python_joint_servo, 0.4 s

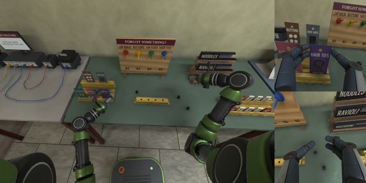R joints 34 17 129 62 -111 87, 551 -369 203, 70 -6 -71, -9 -100 0, 26, tips 0 -22 145, 12 21 146, -12 21 146. L joints 14 -18 120 82 -60 15, 549 191 109, 100 -9 -3, -9 -100 0, 55, tips 0 37 146, 12 -35 147, -12 -35 147. Torso joints 506. Base. Head -3 54. Camera 106 -4 703, 59 -3 -81, -5 -100 0
right.servo_j([0.588, 0.293, 2.253, 1.075, -1.935, 1.514])
right.gripper.move(0.026)
right.move_thumb(0.000, -0.022, 0.145)
right.move_index(0.012, 0.021, 0.146)
right.move_middle(-0.012, 0.021, 0.146)
left.servo_j([0.239, -0.323, 2.102, 1.427, -1.046, 0.267])
left.gripper.move(0.055)
left.move_thumb(0.000, 0.037, 0.146)
left.move_index(0.012, -0.035, 0.147)
left.move_middle(-0.012, -0.035, 0.147)
torso.move(0.506)
base.move(0.000, 0.000, 0.000)
head.move(-0.048, 0.939)

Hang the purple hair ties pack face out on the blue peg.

right.gripper.move(0.027)
left.servo_j([0.234, -0.321, 2.130, 1.408, -1.045, 0.302])
left.gripper.move(0.039)
left.move_thumb(0.000, 0.031, 0.145)
left.move_index(0.012, -0.030, 0.146)
left.move_middle(-0.012, -0.030, 0.146)
